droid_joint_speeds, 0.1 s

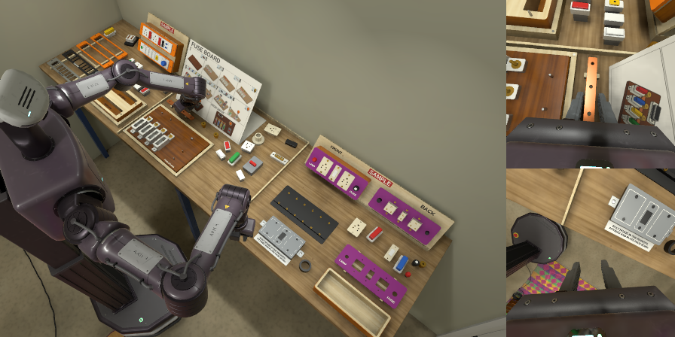R joints 109 69 -121 111 -75 2 85, 424 -338 132, 0 1 -100, 71 -71 0, 37. L joints 82 16 -129 41 -80 -1 44, 563 390 28, -14 56 -82, 97 24 0, 26. Torso joints 810. Base. Camera 215 -730 1270, 30 44 -85, 83 -56 0

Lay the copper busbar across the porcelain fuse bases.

[0.00, 0.00, 0.00, 0.00, 0.00, 0.00, 0.00, 0.66, 0.00, 0.01, 0.00, 0.02, -0.02, 0.00, 0.01, 1.00, 0.000, 0.000, 0.000, 0.00]
